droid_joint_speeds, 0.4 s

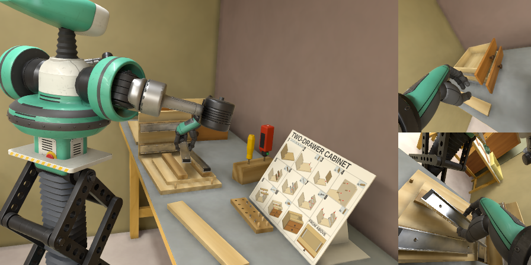R joints 67 62 -75 95 115 -76 -104, 428 -215 116, 18 11 -98, -58 82 -1, 18, tips 16 25 124, 16 70 125, 7 45 63, -10 43 56, -22 42 51. L joints 82 53 -75 106 48 -59 62, 598 152 277, 26 -18 -95, -97 0 -26, 12, tips 16 -33 125, 24 -61 125, 7 -60 125, -10 -40 66, -21 -39 60. Torso joints 319. Base. Camera -863 -926 646, 85 43 -30, 46 -89 5

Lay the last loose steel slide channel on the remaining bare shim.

[0.05, -0.06, -0.14, 0.17, -0.02, -0.12, -0.20, 0.97, 0.000, 0.000, 0.000, 0.000, 0.000, 0.000, 0.000, 0.000, 0.000, 0.000, 0.000, 0.000, 0.000, 0.000, 0.000, 0.00, 0.00, 0.00, 0.00, 0.00, 0.00, 0.00, 0.87, 0.000, 0.000, 0.000, 0.000, 0.000, 0.000, 0.000, 0.000, 0.000, 0.000, 0.000, 0.000, 0.000, 0.000, 0.000, 0.000, 0.000, 0.000, 0.000]
